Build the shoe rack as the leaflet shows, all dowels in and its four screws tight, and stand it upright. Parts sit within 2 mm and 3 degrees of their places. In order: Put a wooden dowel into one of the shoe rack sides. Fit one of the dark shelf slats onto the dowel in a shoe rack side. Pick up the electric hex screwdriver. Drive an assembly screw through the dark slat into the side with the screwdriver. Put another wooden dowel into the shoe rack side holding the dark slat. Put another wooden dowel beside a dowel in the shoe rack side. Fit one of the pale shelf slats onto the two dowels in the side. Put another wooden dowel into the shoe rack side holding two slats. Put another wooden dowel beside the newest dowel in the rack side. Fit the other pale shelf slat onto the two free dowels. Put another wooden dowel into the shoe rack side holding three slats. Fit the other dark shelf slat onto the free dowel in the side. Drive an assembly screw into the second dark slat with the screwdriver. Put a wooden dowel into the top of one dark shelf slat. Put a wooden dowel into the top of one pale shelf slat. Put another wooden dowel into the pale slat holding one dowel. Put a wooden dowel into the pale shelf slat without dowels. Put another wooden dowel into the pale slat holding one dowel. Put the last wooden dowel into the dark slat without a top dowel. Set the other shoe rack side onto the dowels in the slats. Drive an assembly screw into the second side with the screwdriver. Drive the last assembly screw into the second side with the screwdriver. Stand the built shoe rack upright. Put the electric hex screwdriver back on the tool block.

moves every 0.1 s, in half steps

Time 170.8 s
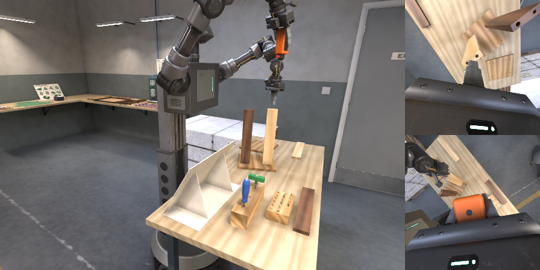C517 R592477520536590524555500417042e506439496 L605555581500600500454500589000e603468640

L500524500500502500500
L500530500
L500530500
L500530500
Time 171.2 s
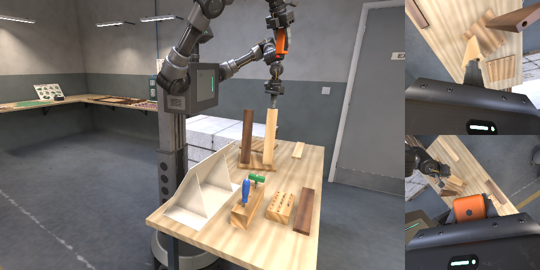C517 R592477520536590524555500417042e506439496 L605560581500600500454500589000e605471639

L500526500
L499536503
L501560502
L503580503
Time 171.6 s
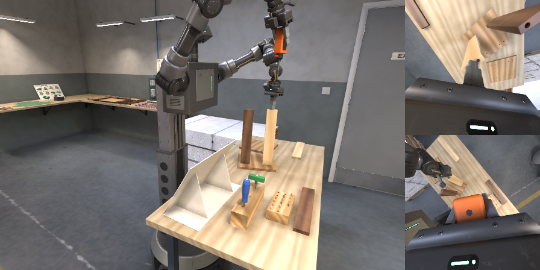C517 R590476520536590524555500417042e506439495 L605562580501600499454501589000e606473639

L504578505
L510504498501500502510
L508504499500500500505
hold
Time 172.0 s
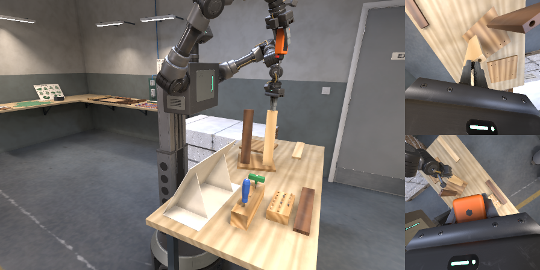C517 R591477520536590524555500417042e506440496 L606563580501600500455501589008e606473639

hold
hold
hold
hold
